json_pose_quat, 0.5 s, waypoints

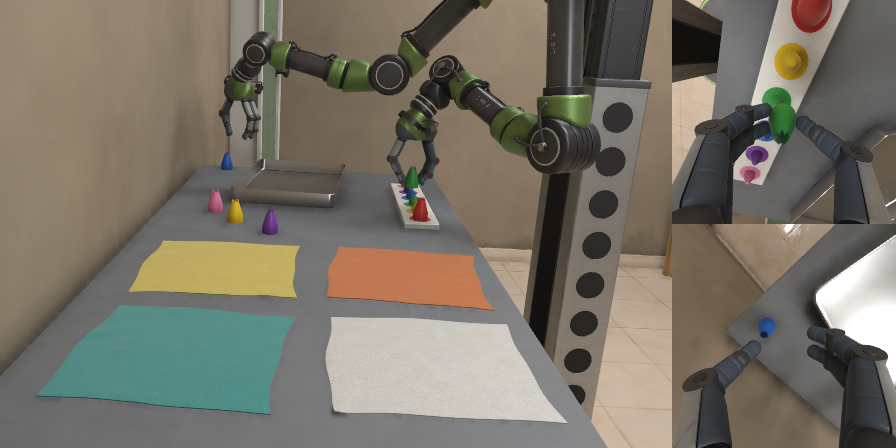R 717 -335 108, 0 1 -100, -82 58 1, 50, tips 0 -34 145, 12 33 146, -12 33 146. L 282 16 79, 0 0 -100, 97 25 0, 26, tips 0 22 145, 12 -21 146, -12 -21 147. Base. Camera 490 1510 397, -3 -96 -28, -100 1 5
{"right": {"position": [0.717, -0.335, 0.108], "rotation": [0.000, -0.459, 0.889, 0.003], "gripper": 0.050, "thumb": [0.000, -0.034, 0.145], "index": [0.012, 0.033, 0.146], "middle": [-0.012, 0.033, 0.146]}, "left": {"position": [0.282, 0.016, 0.079], "rotation": [0.001, 0.611, 0.792, 0.001], "gripper": 0.026, "thumb": [0.000, 0.022, 0.145], "index": [0.012, -0.021, 0.146], "middle": [-0.012, -0.021, 0.147]}, "base": [0.000, 0.000, 0.000]}

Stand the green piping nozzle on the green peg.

{"right": {"index": [0.012, 0.032, 0.147], "middle": [-0.012, 0.032, 0.147]}, "left": {"position": [0.272, 0.012, 0.068], "rotation": [-0.001, 0.612, 0.791, -0.001], "gripper": 0.011, "thumb": [0.000, 0.019, 0.144], "middle": [-0.012, -0.019, 0.146]}}
